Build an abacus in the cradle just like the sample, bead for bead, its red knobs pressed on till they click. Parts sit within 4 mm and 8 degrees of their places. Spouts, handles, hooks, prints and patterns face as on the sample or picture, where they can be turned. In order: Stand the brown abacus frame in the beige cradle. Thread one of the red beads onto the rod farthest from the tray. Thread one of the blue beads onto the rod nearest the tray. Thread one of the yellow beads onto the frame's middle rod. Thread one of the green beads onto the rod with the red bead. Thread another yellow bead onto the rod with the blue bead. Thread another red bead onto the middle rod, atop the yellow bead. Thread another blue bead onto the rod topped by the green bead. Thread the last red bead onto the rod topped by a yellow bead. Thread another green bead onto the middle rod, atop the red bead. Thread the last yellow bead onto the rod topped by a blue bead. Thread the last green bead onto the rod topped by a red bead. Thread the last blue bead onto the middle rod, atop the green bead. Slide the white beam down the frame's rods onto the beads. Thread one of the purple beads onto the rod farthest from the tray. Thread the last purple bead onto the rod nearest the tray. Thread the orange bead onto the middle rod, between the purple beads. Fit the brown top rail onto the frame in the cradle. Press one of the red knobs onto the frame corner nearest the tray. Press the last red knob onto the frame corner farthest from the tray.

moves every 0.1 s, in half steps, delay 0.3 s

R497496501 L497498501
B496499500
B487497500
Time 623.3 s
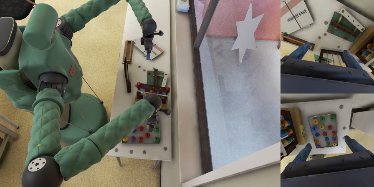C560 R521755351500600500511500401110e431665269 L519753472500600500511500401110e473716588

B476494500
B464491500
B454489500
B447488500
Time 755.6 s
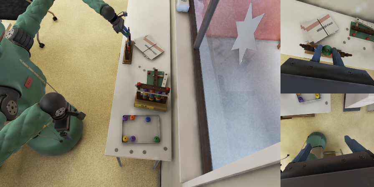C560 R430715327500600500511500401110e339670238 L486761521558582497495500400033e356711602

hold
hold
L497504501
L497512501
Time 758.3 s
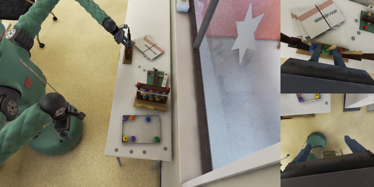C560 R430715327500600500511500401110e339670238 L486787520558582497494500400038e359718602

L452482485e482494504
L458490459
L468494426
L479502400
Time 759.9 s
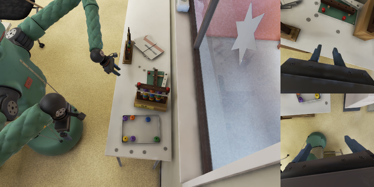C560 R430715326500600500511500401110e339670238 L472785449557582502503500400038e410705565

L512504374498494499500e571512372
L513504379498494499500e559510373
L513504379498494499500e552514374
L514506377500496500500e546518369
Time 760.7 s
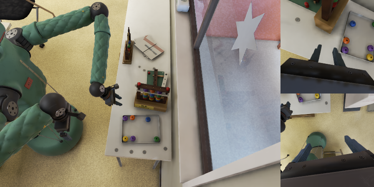C560 R430715326500600500511500401110e339669239 L478789393556582508513501401038e441707509

L522504384498496499500e510530377
L521508392e504532384
L517512408e500532397
L513516428e498534419
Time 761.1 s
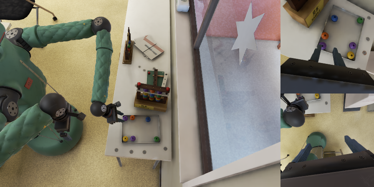C560 R430715326500600500511500401110e339669239 L483791366556582510517500401038e446711482

L511520447e497532438
L506520470
L503518490
L500512500500500500500
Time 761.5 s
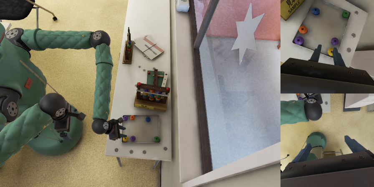C560 R430715326500600500511500401110e339668239 L487794344556582511519500402038e446716460

hold
hold
hold
hold
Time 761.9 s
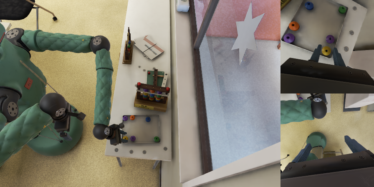C560 R430715326500600500511500401110e339668239 L488799340556582511518500402038e446719456

hold
L498496504
hold
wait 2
L498504504500500500504
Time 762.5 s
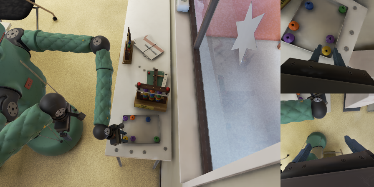C560 R430715326500600500511500401110e339668239 L488799340556582511518500402038e446719456

L498512504
L498514504
L498510504
L496504507
L496500509
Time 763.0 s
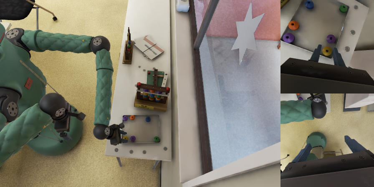C560 R429715326500600500511500401110e339668239 L488801341556582511518500402042e446720456

L496502507
L497504505
L498506504
L498508504
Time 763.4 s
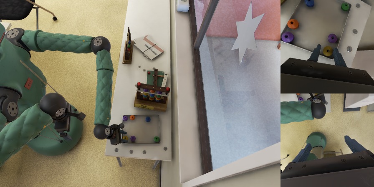C560 R430715326500600500511500401110e339668239 L488803342556582511518500402042e446722457

hold
hold
L497496501
hold
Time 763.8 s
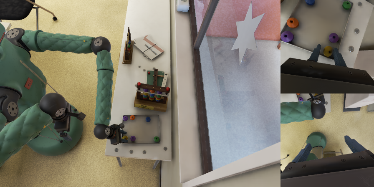C560 R430715326500600500511500401110e339668239 L488805342556582511518500402042e446723457

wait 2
L499496502498500499460
L499496502498500499460
L499496502500500500460
L497496501500500500460
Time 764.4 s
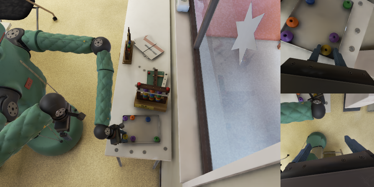C560 R430715326500600500511500401110e339668239 L488805342556582511518500402042e446723457

hold
hold
L499490502e498496490
L499478502
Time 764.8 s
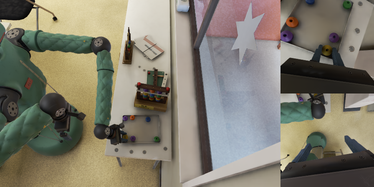C560 R430715326500600500511500401110e339668239 L488805342556582510518500402033e447723457

L498464508
L497452519
L498442544
L498440575e501464565
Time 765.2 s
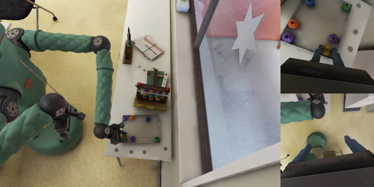C560 R430715326500600500511500401110e339668239 L488802342556582510518500402033e446721457

L497448599e499464587
L497454613e496472603
L496460621e491476607
L496460623e486478609
